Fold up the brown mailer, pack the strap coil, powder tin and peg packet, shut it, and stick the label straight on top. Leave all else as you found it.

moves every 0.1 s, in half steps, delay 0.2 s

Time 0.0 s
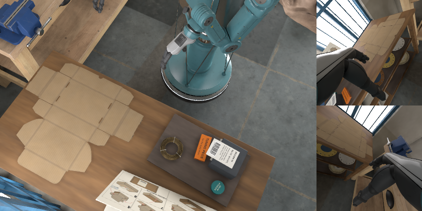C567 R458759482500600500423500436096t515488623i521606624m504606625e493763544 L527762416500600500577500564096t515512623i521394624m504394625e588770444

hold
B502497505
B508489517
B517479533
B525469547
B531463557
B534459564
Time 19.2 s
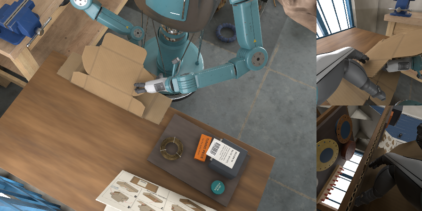C567 R467808413428543446557493418096t512489622i520599626m504606626e430749481 L502786401475579556588495546096t515512623i521394624m502393625e604747409

L509474475468482504500m501502500
Ri505493501 L506468464470482506500m501501500
L501466452474484504500
Ri505494501 L495466442480486503500m501499499
L509476440486490503500
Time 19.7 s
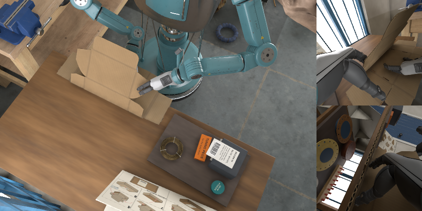C567 R467808414428543446557493418096t512490622i520600626m504606626e430749481 L504779392464590526579514559096t515512623i521394624m503395626e611746412

Ri505492502 L531488446
L539496454m500499500
L534500466
L521502481
Ri506491502
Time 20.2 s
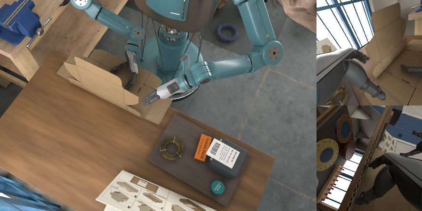C567 R467808414428543446557493418096t512490622i520600626m504606626e430749481 L511775379462590519576519562096t515512623i521394624m504394625e616740410

L500502498
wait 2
Ri506490502
L498502500
L498504500
hold
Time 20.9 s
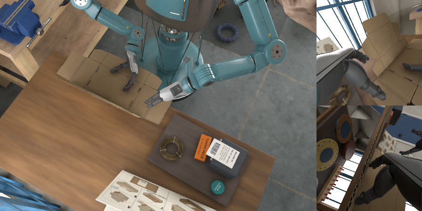C567 R467808413428543446557493418096t512490622i521600626m504606626e430749481 L512775378462590519576519562096t515512623i521394624m504393625e616740410

hold
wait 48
R494496506t505508504i503490503m500498500e492490494 L482508501496506498500
R494478506t503506503i501496501m500495500 L464516506494512496500
R496468502502502500500t501504501i499500499 L445522515492520492500
R500464504498502498500m500495500 L433526522488526491500
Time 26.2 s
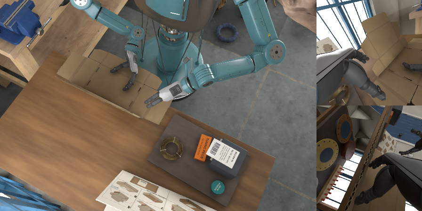C567 R467807414428544446557494418092t516493624i523595627m504605625e429747481 L509777379463591519578519559096t515512623i521394624m504393625e613741409

R503462512495502490500t500502500i499503499m500499500 L426530526487528489500
R505460522491504479500t500512502i499494501m500495500 L424532528489530489500
R506464530486506473500t500501500i500499500m500499500e481496525 L426532530489530489500
R506470536484508471500t500496499i500502499m500499500e484502529 L430536530487530489500
R508476541484508469500e488506533 L434536526487530489500
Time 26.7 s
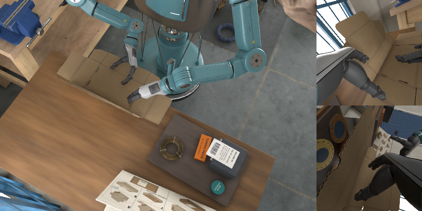C567 R467797418431549446554484417080t516502626i521594626m504598625e424745485 L491785385477596517592516536096t515512623i521394624m504393625e592746404

R508484543484508469500 L438536526487530489500
R506490542484508469500 L438536528487530489500
R504496542482508469500 L440538529489530489500
R503502544482508469500 L440538527489530489500
R501510544484508469500e500510536 L446540525488528491500
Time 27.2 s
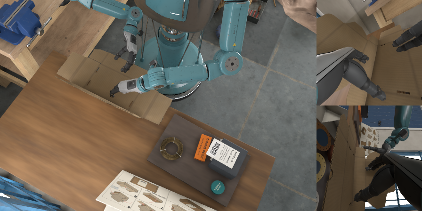C567 R470792429443559442539458418088t515496624i521598625m504598625e421748495 L474795392491599510599508506096t515512623i521394624m504393625e570746403

R500520542484508469500e500510532 L461536520492520494500
R496530538484506469500 L475528511494512496500
R494538534484506469500 L488516505
R490540527484508469500
R487542521484508467500
